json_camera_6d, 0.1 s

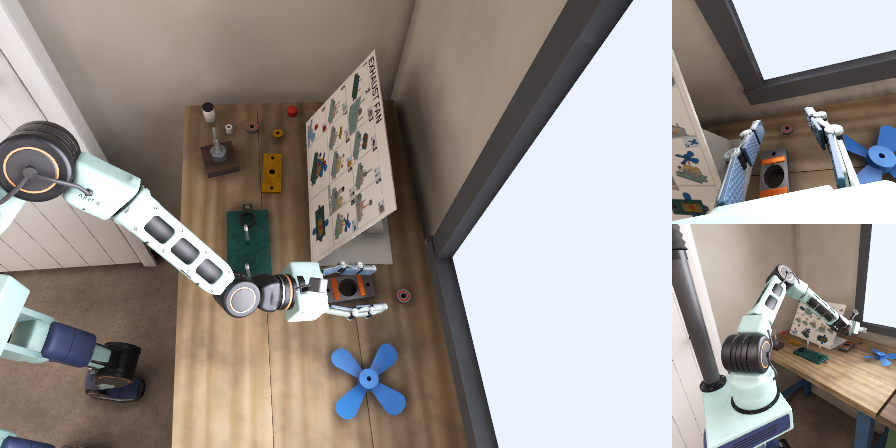R 69 130 980, 85 4 53, 23 87 -44, 70. Base. Camera 1058, 8 -47 -88
{"arm": {"position": [0.069, 0.130, 0.980], "rotation": [0.475, -0.495, -0.728, 0.229, 0.868, -0.440], "gripper": 0.070}, "base": [0.000, 0.000, 0.000]}

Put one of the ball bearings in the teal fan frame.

{"arm": {"position": [0.097, 0.130, 1.019], "rotation": [0.544, -0.471, -0.695, 0.179, 0.874, -0.452], "gripper": 0.070}, "base": [0.000, 0.000, 0.000]}
